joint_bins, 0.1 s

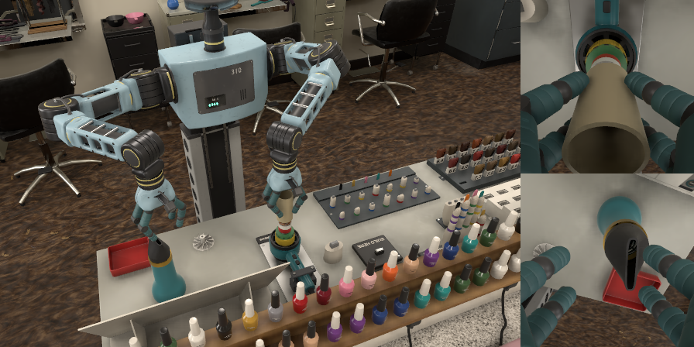R joints 106 64 -101 98 -82 93 -70, 482 -326 239, 0 1 -100, 23 -97 -1, 53, tips 18 -35 130, 19 34 131, -19 34 131, -19 -34 131. L joints 110 4 -117 71 -62 73 -38, 515 -8 190, 0 0 -100, -10 -100 0, 25, tips 19 20 130, 19 -21 131, -19 -21 130, -19 20 130. Torso joints 696. Base. Camera 1233 -399 929, -72 33 -61, 44 90 -4

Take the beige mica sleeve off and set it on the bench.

126 117 128 128 129 125 143 120 128 127 129 128 131 128 128 131 128 128 125 128 135 129 128 129 134 132 127 23 128 128 128 128 129 128 128 128 128 128 127 127 128 128 128 128
